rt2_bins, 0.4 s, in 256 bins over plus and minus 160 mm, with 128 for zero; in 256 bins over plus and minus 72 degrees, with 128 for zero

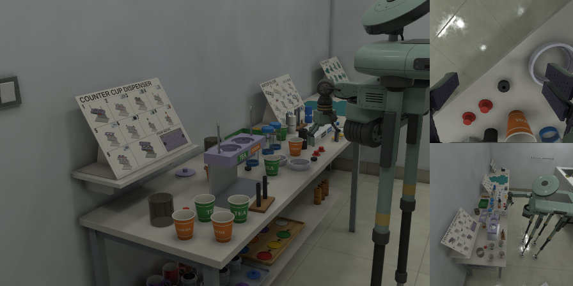R 489 -258 107, 0 0 -100, 59 81 0, 112. Base. Camera -258 1448 682, 59 -75 -29, -79 -61 -4

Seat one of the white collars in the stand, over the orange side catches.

0 128 128 128 128 128 128 17 165 146 136
